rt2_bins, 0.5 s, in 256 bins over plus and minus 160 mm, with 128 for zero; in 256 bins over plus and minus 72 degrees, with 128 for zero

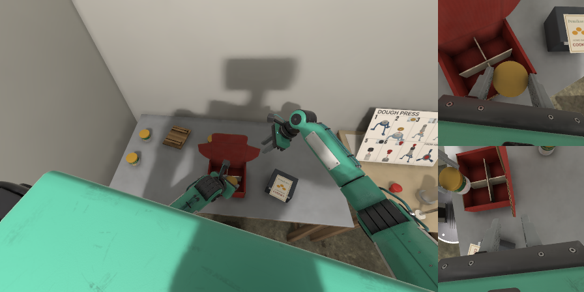R 626 -36 230, -10 47 -88, 98 20 -1, 34. L 456 70 153, 56 -26 -78, -42 -91 0, 57. Base. Camera 123 21 917, 54 17 -83, 29 -96 0

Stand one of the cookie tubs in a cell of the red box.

0 128 128 128 128 128 128 176 145 122 127 128 128 128 131 128 128 128
